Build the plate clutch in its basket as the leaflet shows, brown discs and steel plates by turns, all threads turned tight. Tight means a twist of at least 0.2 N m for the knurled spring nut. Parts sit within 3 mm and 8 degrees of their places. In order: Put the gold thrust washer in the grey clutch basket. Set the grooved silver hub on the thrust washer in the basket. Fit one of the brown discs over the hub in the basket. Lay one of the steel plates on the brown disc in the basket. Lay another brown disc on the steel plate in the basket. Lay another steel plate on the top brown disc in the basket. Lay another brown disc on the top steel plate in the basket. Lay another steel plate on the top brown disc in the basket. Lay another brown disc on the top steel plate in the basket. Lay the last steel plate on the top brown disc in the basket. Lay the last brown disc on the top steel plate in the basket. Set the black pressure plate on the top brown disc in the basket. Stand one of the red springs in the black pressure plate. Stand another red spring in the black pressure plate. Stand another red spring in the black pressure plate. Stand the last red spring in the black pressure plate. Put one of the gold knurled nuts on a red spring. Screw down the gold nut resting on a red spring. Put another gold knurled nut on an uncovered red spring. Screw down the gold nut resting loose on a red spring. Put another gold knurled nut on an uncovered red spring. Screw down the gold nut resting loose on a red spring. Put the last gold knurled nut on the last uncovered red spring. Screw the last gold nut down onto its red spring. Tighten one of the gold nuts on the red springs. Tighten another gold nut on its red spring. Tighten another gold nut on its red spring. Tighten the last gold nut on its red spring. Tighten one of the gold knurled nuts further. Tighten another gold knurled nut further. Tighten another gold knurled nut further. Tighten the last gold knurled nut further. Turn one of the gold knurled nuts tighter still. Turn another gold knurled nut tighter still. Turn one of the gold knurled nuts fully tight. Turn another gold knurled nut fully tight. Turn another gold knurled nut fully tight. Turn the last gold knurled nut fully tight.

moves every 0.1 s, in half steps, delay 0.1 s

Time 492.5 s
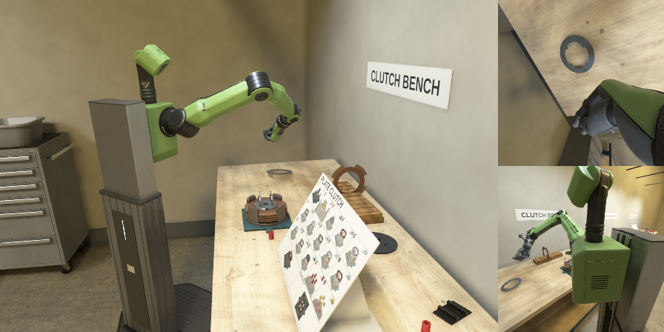C519 R516602678435507576504600494000t515555619i523545623m505541618r490543555e507538589

R500492500i497491495
R500498500498498500500t504513492i499491496m500500501
Rt502505497i500496499m500504503r500501498
Rt499496501i500501501m500507504
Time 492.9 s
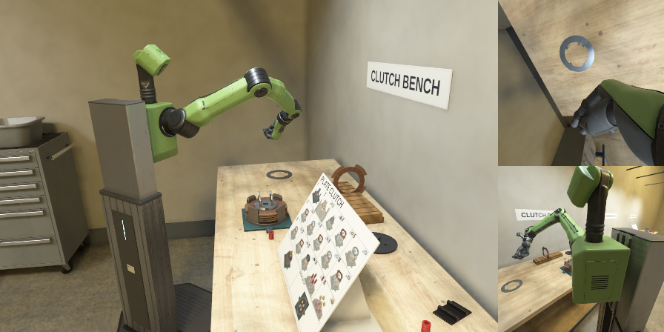C519 R516601678432510573505599491000t515556619i524545624m505541619r490543555e506535593

Rt499490502i501503501m500511505r500501499
Rt498491503i501502501r500499502
Rt498491502i501502501m499510506r500498504
Rt497492503r500498505
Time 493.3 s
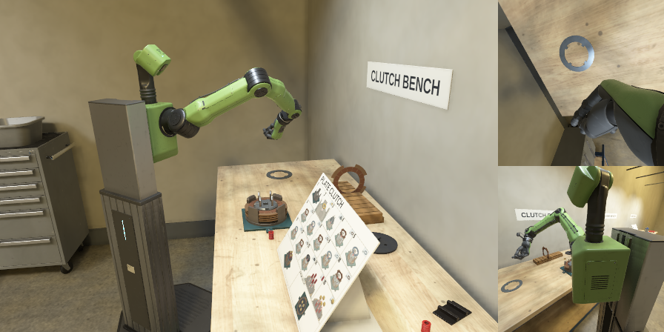C519 R516601678432510573505599491000t515554619i525548625m505541618r490543555e506535593

Rt497492502i501501501
Rm498510507r500500502
Rt497492502i502502501
Rt496492502m498511507r500500501
R500496500
R500486500t496492502e500486500
